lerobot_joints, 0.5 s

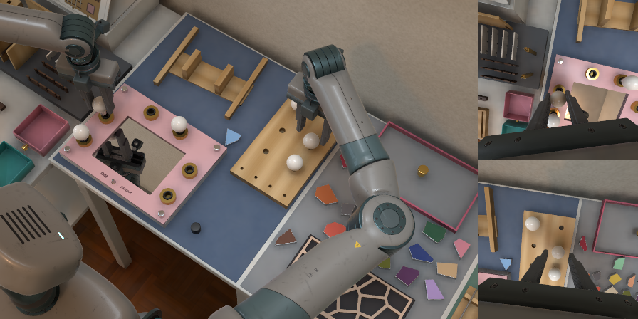R joints 83 25 -78 77 82 -97 55, 712 -150 870, 0 0 -100, -8 -100 0, 52. L joints 115 54 -125 118 96 -71 74, 527 316 866, 0 0 -100, 27 -96 0, 37. Torso joints 619. Base. Camera -43 -431 2226, 40 25 -88, 51 -86 -2
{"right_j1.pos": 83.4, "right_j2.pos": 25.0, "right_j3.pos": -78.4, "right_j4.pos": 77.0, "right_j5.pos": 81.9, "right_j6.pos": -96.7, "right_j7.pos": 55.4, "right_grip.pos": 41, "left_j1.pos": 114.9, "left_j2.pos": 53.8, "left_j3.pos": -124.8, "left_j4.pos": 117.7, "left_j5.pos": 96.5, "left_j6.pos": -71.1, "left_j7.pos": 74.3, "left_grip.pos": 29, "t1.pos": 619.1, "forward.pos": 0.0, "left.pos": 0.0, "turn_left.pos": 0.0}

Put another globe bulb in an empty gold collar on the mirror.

{"right_j1.pos": 80.7, "right_j2.pos": 25.0, "right_j3.pos": -79.3, "right_j4.pos": 76.8, "right_j5.pos": 80.0, "right_j6.pos": -94.1, "right_j7.pos": 55.1, "right_grip.pos": 41, "left_j1.pos": 114.9, "left_j2.pos": 53.8, "left_j3.pos": -124.8, "left_j4.pos": 117.7, "left_j5.pos": 96.5, "left_j6.pos": -71.1, "left_j7.pos": 74.3, "left_grip.pos": 25, "t1.pos": 619.2, "forward.pos": -0.1, "left.pos": -0.1, "turn_left.pos": 0.0}
